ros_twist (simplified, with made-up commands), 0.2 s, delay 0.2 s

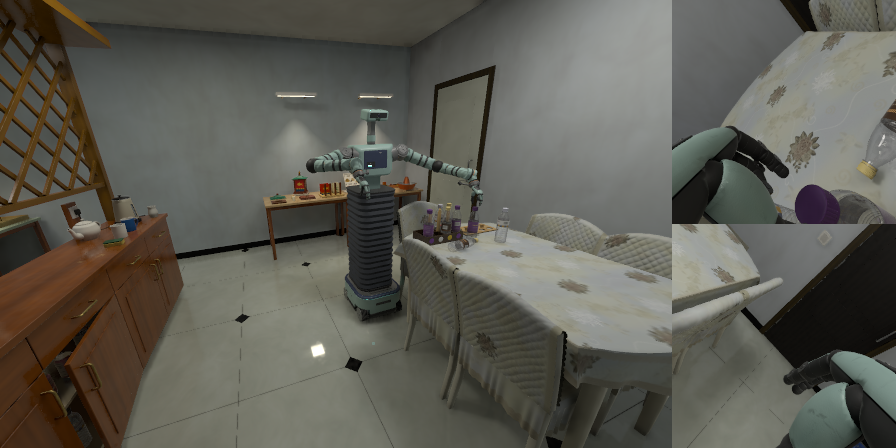R 468 -275 371, -1 0 -100, 100 0 -1, 81, tips 13 -10 103, 18 89 104, 3 90 105. L 540 496 253, -1 0 -100, -100 4 1, 31, tips 13 -9 104, 13 -69 105, 5 -37 62. Base. Camera 1753 -873 675, -90 29 -31, 32 95 -4

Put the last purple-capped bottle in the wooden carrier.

right_twist: {linear: {x: 0.000, y: 0.000, z: 0.000}, angular: {x: 0.00, y: 0.00, z: 0.00}}
right_gripper: {position: 0.081}
right_thumb: {thumb_x: 0.000, thumb_y: 0.000, thumb_z: 0.000}
right_index: {index_x: 0.000, index_y: 0.000, index_z: 0.000}
right_middle: {middle_x: 0.000, middle_y: 0.000, middle_z: 0.000}
left_twist: {linear: {x: 0.002, y: 0.000, z: -0.044}, angular: {x: 0.00, y: 0.00, z: 0.00}}
left_gripper: {position: 0.032}
left_thumb: {thumb_x: 0.000, thumb_y: 0.000, thumb_z: 0.000}
left_index: {index_x: 0.000, index_y: 0.000, index_z: 0.000}
left_middle: {middle_x: 0.000, middle_y: 0.000, middle_z: 0.000}
cmd_vel: {linear: {x: 0.000, y: 0.000}, angular: {z: 0.00}}
